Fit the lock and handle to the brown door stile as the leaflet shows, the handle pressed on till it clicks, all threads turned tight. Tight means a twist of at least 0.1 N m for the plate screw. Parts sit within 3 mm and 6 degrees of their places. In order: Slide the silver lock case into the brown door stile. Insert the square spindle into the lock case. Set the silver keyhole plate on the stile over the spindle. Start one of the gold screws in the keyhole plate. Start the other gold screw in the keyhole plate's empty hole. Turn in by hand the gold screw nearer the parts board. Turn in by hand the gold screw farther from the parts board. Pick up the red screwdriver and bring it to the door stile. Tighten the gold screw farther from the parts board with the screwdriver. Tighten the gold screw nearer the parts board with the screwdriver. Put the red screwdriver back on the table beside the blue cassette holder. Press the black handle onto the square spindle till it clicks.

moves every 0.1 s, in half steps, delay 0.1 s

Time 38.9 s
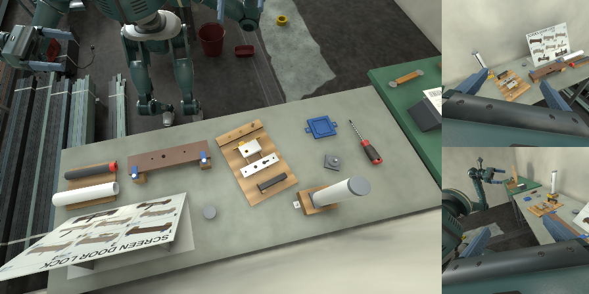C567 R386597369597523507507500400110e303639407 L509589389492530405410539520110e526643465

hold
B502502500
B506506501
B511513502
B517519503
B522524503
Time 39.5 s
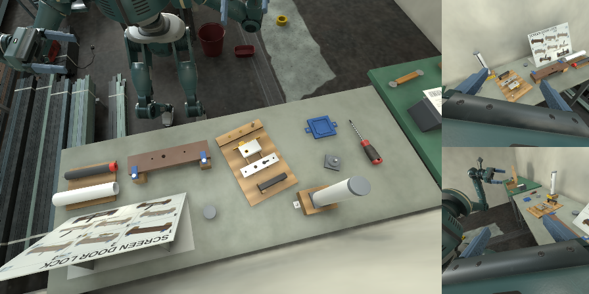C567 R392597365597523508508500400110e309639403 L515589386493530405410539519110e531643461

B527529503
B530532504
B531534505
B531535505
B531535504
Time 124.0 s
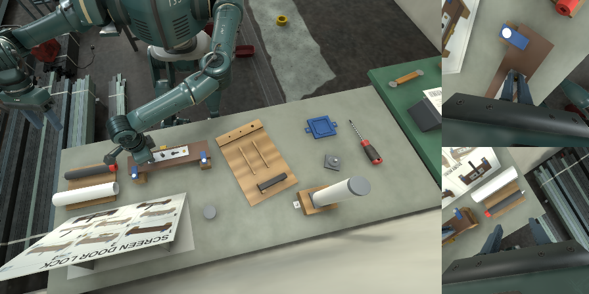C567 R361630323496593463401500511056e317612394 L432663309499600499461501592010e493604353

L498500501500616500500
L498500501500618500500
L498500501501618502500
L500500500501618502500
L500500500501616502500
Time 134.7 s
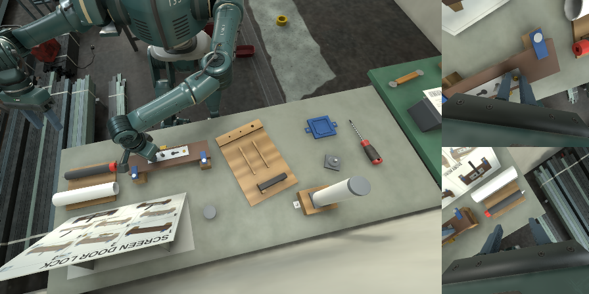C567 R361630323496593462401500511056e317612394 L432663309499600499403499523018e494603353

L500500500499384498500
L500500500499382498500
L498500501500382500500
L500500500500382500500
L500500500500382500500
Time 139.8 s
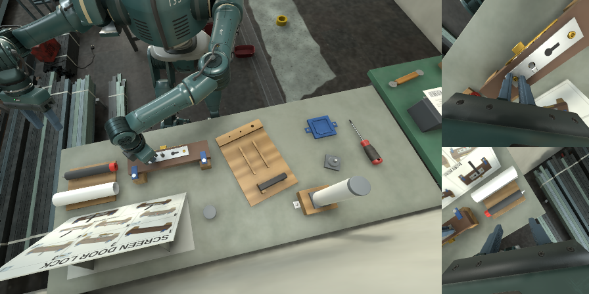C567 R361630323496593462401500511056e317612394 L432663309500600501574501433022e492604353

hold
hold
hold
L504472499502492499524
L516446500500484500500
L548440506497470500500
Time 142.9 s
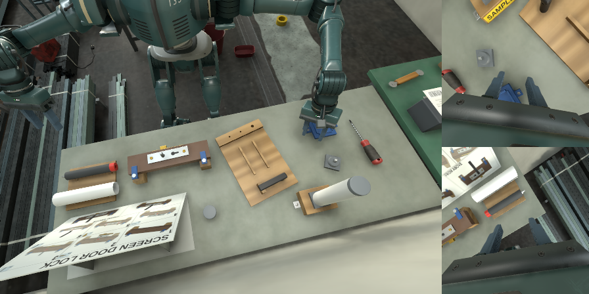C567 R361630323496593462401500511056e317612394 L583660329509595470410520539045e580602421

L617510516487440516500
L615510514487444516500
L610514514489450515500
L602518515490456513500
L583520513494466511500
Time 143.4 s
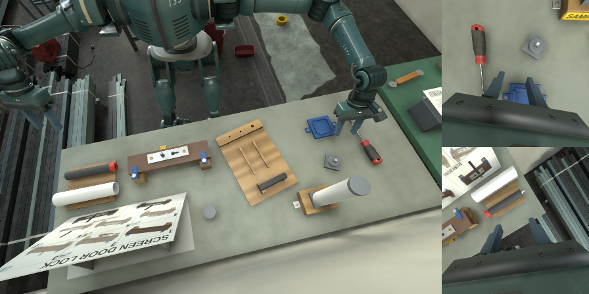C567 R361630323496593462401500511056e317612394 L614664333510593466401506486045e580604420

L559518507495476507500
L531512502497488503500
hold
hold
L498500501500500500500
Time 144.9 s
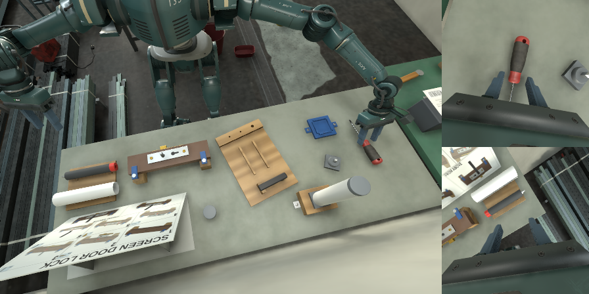C567 R361630323496593462401500511056e317612394 L635676328514587452404500472045e575612405

L502512493
hold
hold
hold
L500498500500500500460
L500500500500500500460
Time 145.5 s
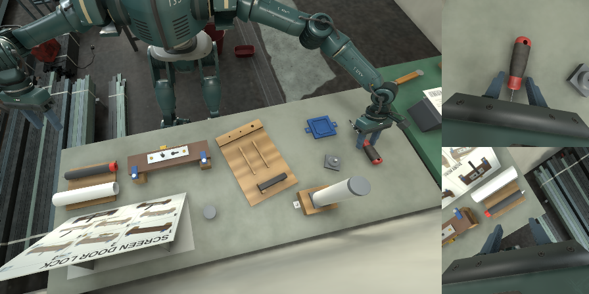C567 R361630323496593463401500511056e317612394 L636679327514587452404500472045e574613403

L500500500500500500460
L500500500500500500466
hold
hold
hold
hold
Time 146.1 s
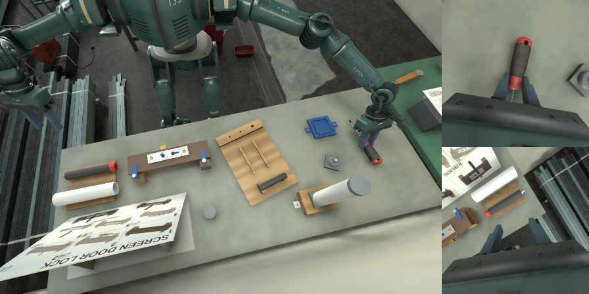C567 R361630323496593463401500511056e317612394 L636679327514587452404500472027e574613403

R529498496503488497500 L500472500500504500500
R561494495506472495500 L494440500500508500500
R591492493508454491500 L479416500500514500500e518452540
R608490491507442486500 L456406498500522500500
R618488490504430483500 L426418497499528498500
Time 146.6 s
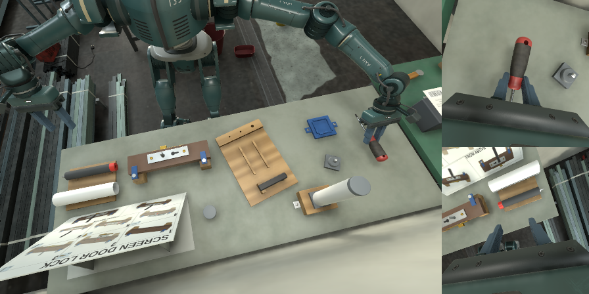C567 R379629322513594469402507480056e324616382 L631662326509587451402500483027e578605410

R617486492501426480500 L401440496497532500500
R614486494496424477500 L387458497497534500500
R610488493492424475500 L381468497497538500500
R605486494486426472500 L380472495494540500500
R604484495481428469500 L379472494493540501500
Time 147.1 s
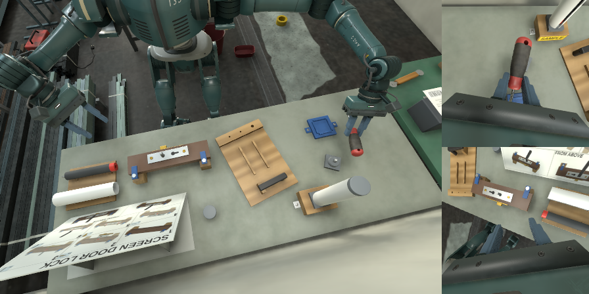C567 R410625320549586487442521421056e337622368 L601650326494585448401503515027e580602425

R601484495478432466500 L377472495492540499500
R600484493474434464500 L378472497490542498500
R603484493469438461500 L377472495489544499500
R605484494466440458500 L378472497486542499500
R608480494462444456500 L377470495485542497500
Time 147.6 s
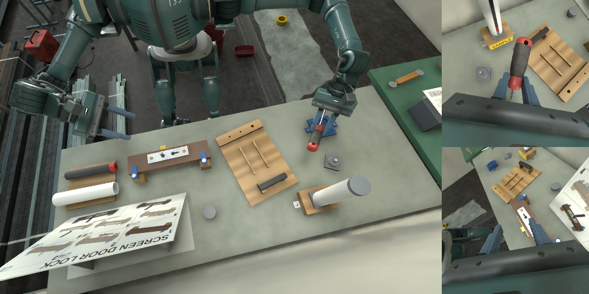C567 R438620319577563508505506400056e354630359 L568643325476580445414509550027e580601430

R610480493461450455500 L380470495485540497500
R610480493462458456500 L380470495485540497500
R604482492466466461500 L381472497483538499500
R587486494473476468500e577514489 L380470498483536499500
R563490496482484479500e560508493 L380470498483534499500
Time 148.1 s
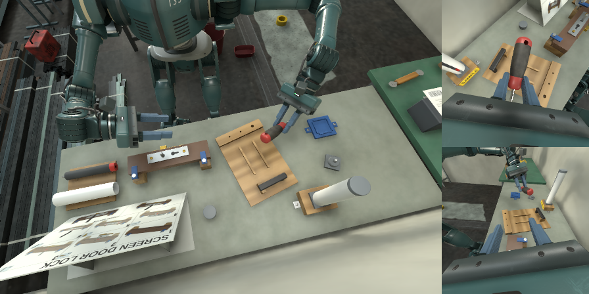C567 R464615317590537523535470411056e373635355 L539636324460573445435519574027e580601427

R531494497491492489500 L381470497480532499500e497496463
R509496498e506496498 L384470497480528499500e495492457
Re498502501 L385470499483524499500e491492450
L392472498486522499500e490494445
L412478499489518499500
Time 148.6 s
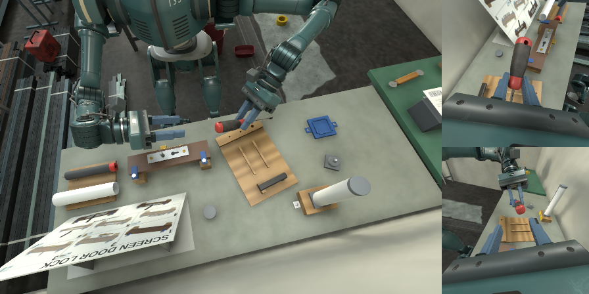C567 R470614316591532525537462415056e381636354 L504627323446565447459535584027e578600413

L436484500492512499500
L466490500
L489496499
L500500500498500501500
hold
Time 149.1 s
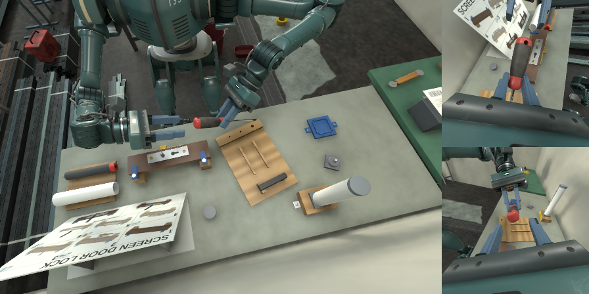C567 R470614316591532525537462415056e381636354 L495625323443563447464538585027e577600407

hold
R518504511499500498500
R537510521499502498500
R555516524499502498500
R561518522500502497500
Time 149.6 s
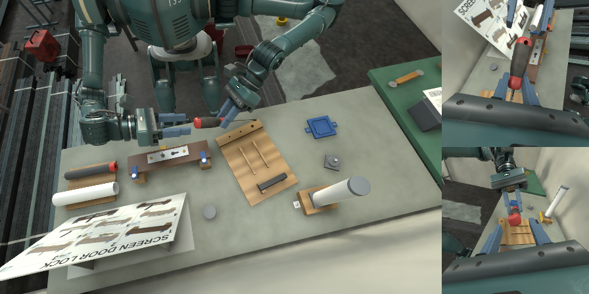C567 R477616320592532524536461415056e384638355 L496625323443563447463538585027e577600408

R563520517500502497500
R558520516 L500498500
R547516512
R535512510
R518506503
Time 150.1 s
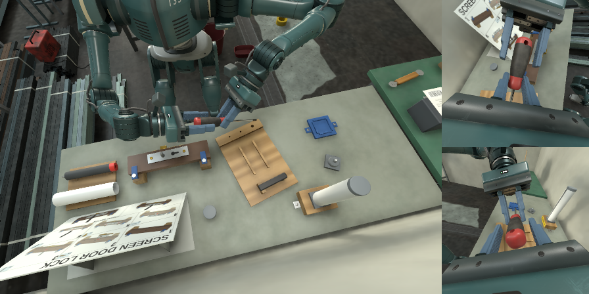C567 R490620324592531524535461415056e390640356 L496625323443563447463538585027e577600408

hold
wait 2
R498500501500500500460
R498500501500500500460
R500500500500500500460 L500500500
R500500500500500500460
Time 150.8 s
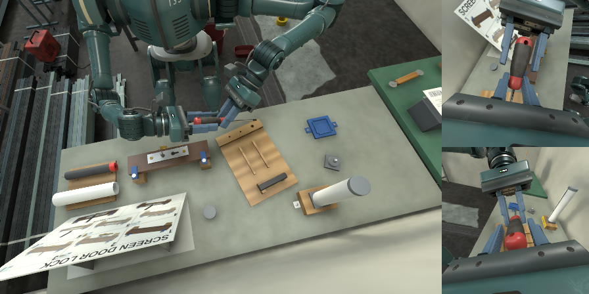C567 R492621324592531524535461415046e392640356 L496625323443563447463538585027e577600408

R500500500500500500463
hold
hold
hold
L500500500500500500523
hold
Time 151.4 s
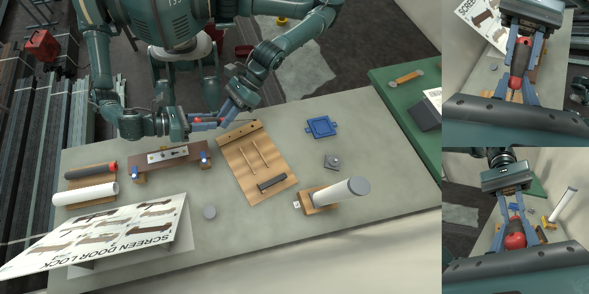C567 R492621324592531524535461415033e392640356 L496625323443563447463538585028e577600408

hold
hold
hold
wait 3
L505494506
L515484514
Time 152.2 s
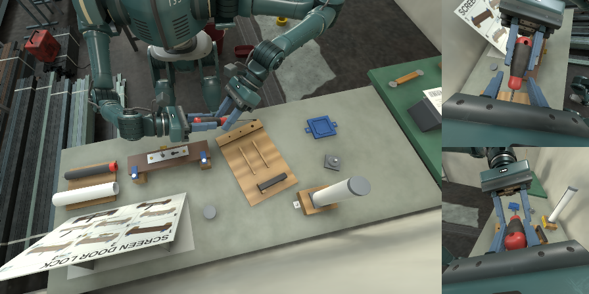C567 R492621324592531524535461415033e392640356 L496625323443563447463538585050e577600408

L525470523
L535462531
R486498496494498505500 L535464531
R460494490485496516500 L528470526
R433492484474492528500 L517480517
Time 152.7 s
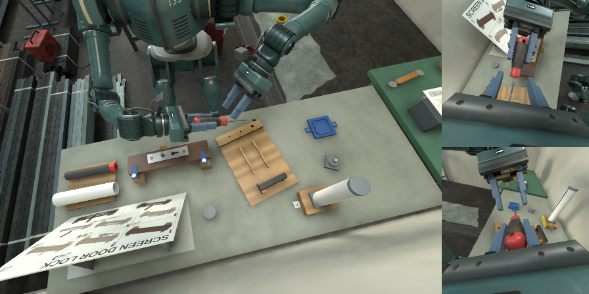C567 R490621323591534523537459417033e389638354 L503617330443563447463538585050e579599418

R415490478466486537500 L507490508
R411490476461480544500
R413490475461476547500e479424476
R417490477462474548500
R415490478465472548500
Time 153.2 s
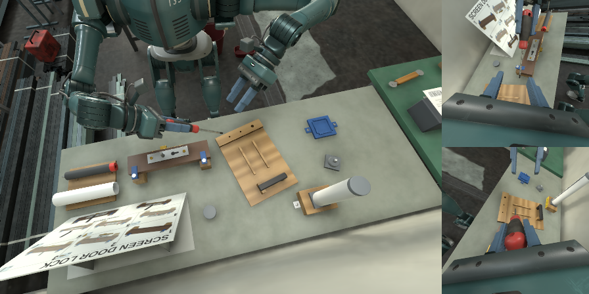C567 R467618317567572518566454440033e381618347 L505615332443563447464538585050e579599419

R415490478468470549500e477412491
R414490479471468549500e470398496 Le500500500
R409490478474466549500e469396503
R407496475478468548500e474408509
R417512477484472543500e476432512
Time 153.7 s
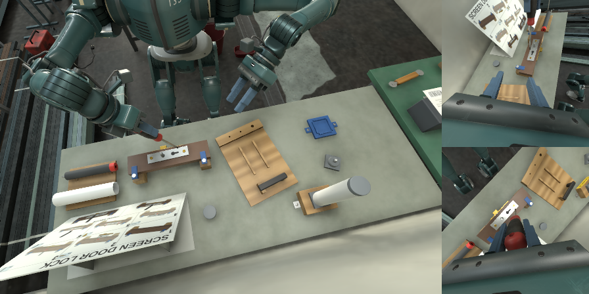C567 R443616311523597507595480475033e374593347 L505615332443563447463538585050e580599419

R440530483489478533500e488460508
R468530491494484521500e495482504
R487516498
hold
hold
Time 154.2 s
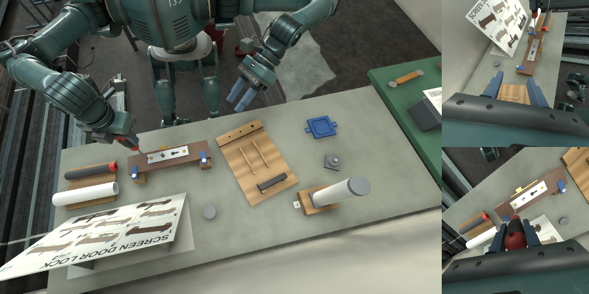C567 R432621308501600502600500490033e372588348 L505615332443563447463538585050e579599419

hold
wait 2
R501500504501500502500
R505502509
R506502510501500502500e503492500
R505500512e498490501
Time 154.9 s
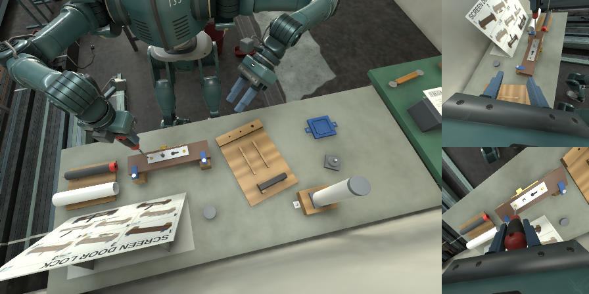C567 R432622309500600503600500490033e372587348 L505615332443563447463538585050e579599419

R502500509e500492500
R501506504e496498501
R500510500
R500512497
R499512496503500500500
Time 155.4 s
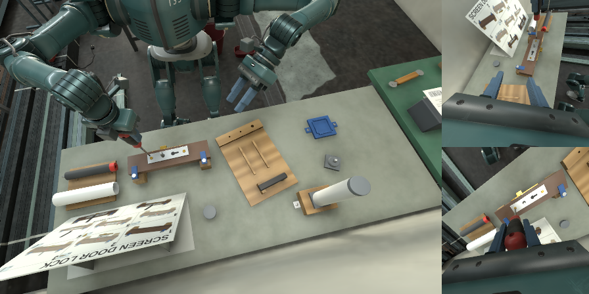C567 R433623311500600503599500490033e371587349 L505615332443563447463538585050e579599419

R499510496e503498500
R499510498500500500500
R499510498
R499510498
R499510496
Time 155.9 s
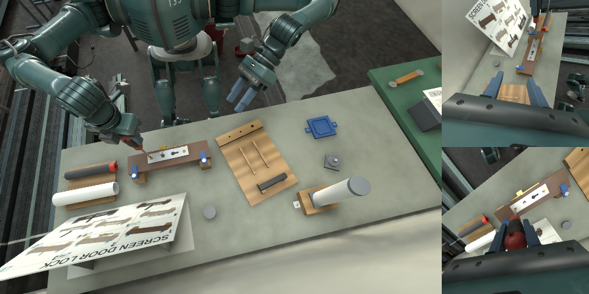C567 R433626310500600504599500490033e371587349 L505615332443563447463538585050e579599419

R500500500
hold
hold
hold
hold
hold
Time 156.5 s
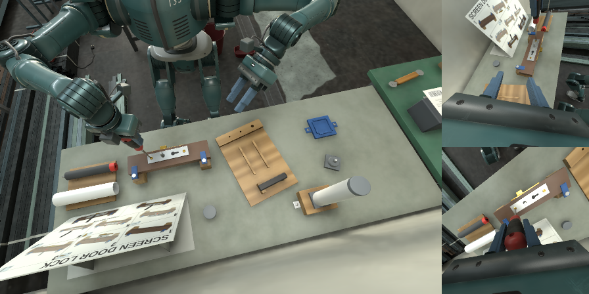C567 R433626310500600504599500490033e371587348 L505615332443563447463538585050e579599419

hold
R500504500
R500508500
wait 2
R500508497500538500500
R502508499498576501500
R502508499498590501500
R500508497498592501500
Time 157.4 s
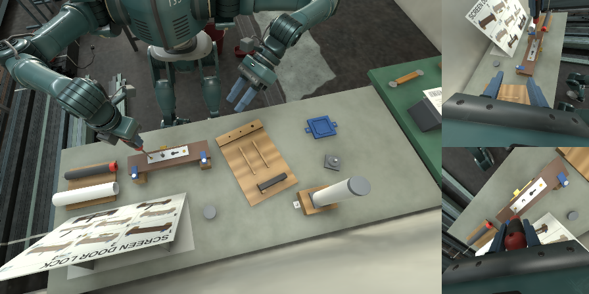C567 R433626310500600503593501463033e371587349 L505615332443563447463538585050e579599419

R500506497500594500500
R500506497500592500500
R500506497500592503500
R500506497500592503500
R500506497498592501500
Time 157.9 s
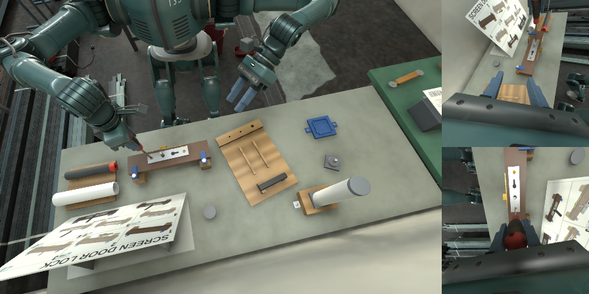C567 R433627309502600501525501403033e370586349 L505615332443563447463538585050e579599419

R499506498498590501500e495490504
R499506498500576500500
R499506498500560500500
R500506497500552500500
R500506497500550500500
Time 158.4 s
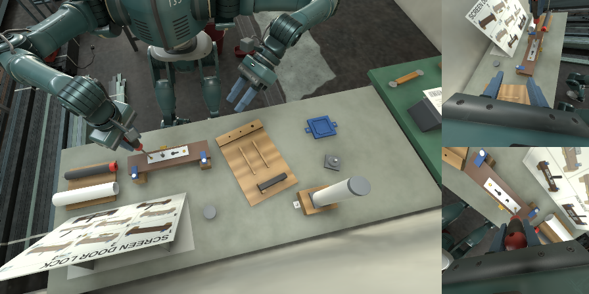C567 R433627309501600500457500410033e370584350 L505615332443563447463538585050e579599419

R499506498500550500500
R500506500500550500500
R500506500500550500500
R500506500500550500500
R499506498500550500500
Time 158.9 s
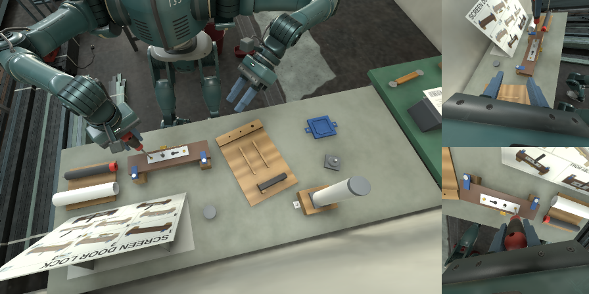C567 R433627309500600499422500438033e370583350 L505615332443563447463538585050e579599419

R499506498500550500500
R500506500500550500500
R500506500498550501500
R500506500500550500500
R499506498500550500500
